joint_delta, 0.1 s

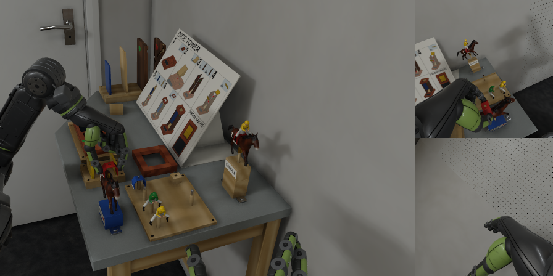R joints 52 21 -35 137 12 -56 119, 414 26 309, 23 96 14, 90 -26 34, 96, tips 15 -12 123, 21 106 124, 4 106 125, -13 107 122, -28 104 102. L joints -36 63 94 128 101 -106 38, 240 429 143, 9 -33 -94, -96 -29 1, 16, tips 15 -26 124, 15 -67 125, 7 -45 62, -10 -42 56, -22 -42 51. Torso joints 281. Camera 291 -293 655, 18 84 -51, 98 -15 10

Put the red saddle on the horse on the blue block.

R498500500500499501500500 L464475511515502524487484t500491498i501508498m500501501r500500501l500500500 T501
